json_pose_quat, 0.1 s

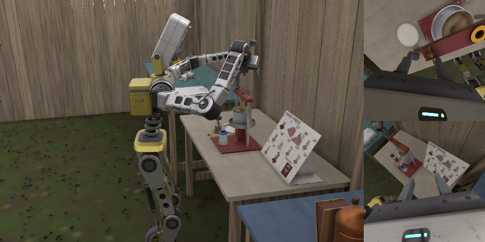R 477 -188 583, 38 65 -66, 87 -50 0, 52. L 508 458 364, 1 1 -100, -46 -89 -1, 56. Base. Camera 152 -1862 946, 0 94 -33, 100 -1 -3
{"right": {"position": [0.477, -0.188, 0.583], "rotation": [0.205, -0.790, -0.456, -0.356], "gripper": 0.052}, "left": {"position": [0.508, 0.458, 0.364], "rotation": [0.005, -0.972, 0.235, -0.005], "gripper": 0.056}, "base": [0.000, 0.000, 0.000]}

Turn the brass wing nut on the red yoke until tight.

{"right": {"position": [0.477, -0.188, 0.584]}, "left": {"position": [0.502, 0.475, 0.364], "rotation": [0.003, -0.972, 0.235, -0.005]}}
